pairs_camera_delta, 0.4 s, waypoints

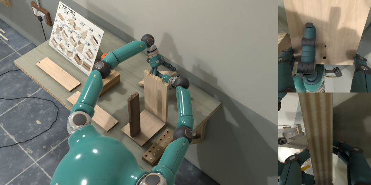R 95 -64 2074, -53 -9 84, 39 85 34, 34, tips 0 -26 146, 12 25 147, -12 24 146. L 142 -76 2038, 41 85 33, 75 -52 41, 126, tips 0 82 141, 12 -81 142, -12 -81 142. Base. Camera 1605, -3 -65 -76

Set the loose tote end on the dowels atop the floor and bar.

R: position x=+0 y=+0 z=+0 grip=-14 thumb thumb_x=+0 thumb_y=+8 thumb_z=+0 index index_x=+0 index_y=-8 index_z=+0 middle middle_x=+0 middle_y=-8 middle_z=+0 | L: position x=+0 y=+0 z=+0 thumb thumb_x=+0 thumb_y=-25 thumb_z=+8 index index_x=+0 index_y=+18 index_z=+7 middle middle_x=+0 middle_y=+20 middle_z=+7 | base forward=+0 left=+0 turn_left=+0.0
